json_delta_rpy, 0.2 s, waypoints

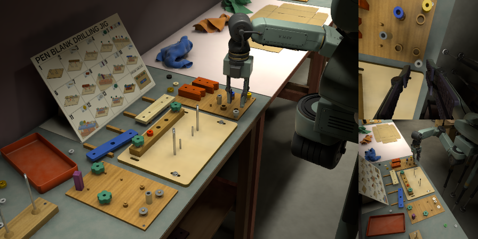R 544 -200 930, 0 0 -100, -98 -21 0, 32. Base. Camera 58 920 1668, 44 -70 -56, -86 -52 -3

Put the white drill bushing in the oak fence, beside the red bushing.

{"arm": {"position": {"x": -0.2, "y": 0.1, "z": -18.8}, "rotation": {"roll": 0.0, "pitch": 0.1, "yaw": 0.0}}}
